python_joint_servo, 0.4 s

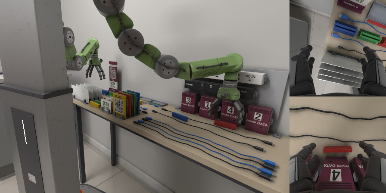R joints 54 28 19 53 140 121 6, 401 -632 62, 3 0 -100, 19 98 0, 112, tips 18 -65 147, 18 64 147, -18 64 147, -18 -64 147. L joints 17 46 -27 101 75 -165 149, 559 341 143, 2 1 -100, 1 -100 -1, 126, tips 18 74 147, 18 -74 147, -18 -74 147, -18 74 147. Torso joints 733. Base. Camera -489 -654 367, 86 45 -26, 47 -88 2
right.servo_j([0.950, 0.484, 0.328, 0.920, 2.445, 2.111, 0.097])
right.gripper.move(0.112)
right.move_thumb(0.018, -0.065, 0.147)
right.move_index(0.018, 0.064, 0.147)
right.move_middle(-0.018, 0.064, 0.147)
right.move_ring(-0.018, -0.064, 0.147)
left.servo_j([0.292, 0.804, -0.477, 1.764, 1.311, -2.881, 2.604])
left.gripper.move(0.126)
left.move_thumb(0.018, 0.074, 0.147)
left.move_index(0.018, -0.074, 0.147)
left.move_middle(-0.018, -0.074, 0.147)
left.move_ring(-0.018, 0.074, 0.147)
torso.move(0.733)
base.move(0.000, 0.000, 0.000)

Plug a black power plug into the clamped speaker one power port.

right.servo_j([0.926, 0.283, 0.479, 1.061, 2.350, 2.265, -0.132])
right.gripper.move(0.089)
right.move_thumb(0.018, -0.052, 0.147)
right.move_index(0.018, 0.052, 0.147)
right.move_middle(-0.018, 0.052, 0.147)
right.move_ring(-0.018, -0.053, 0.147)
left.servo_j([0.293, 0.804, -0.477, 1.765, 1.312, -2.881, 2.604])
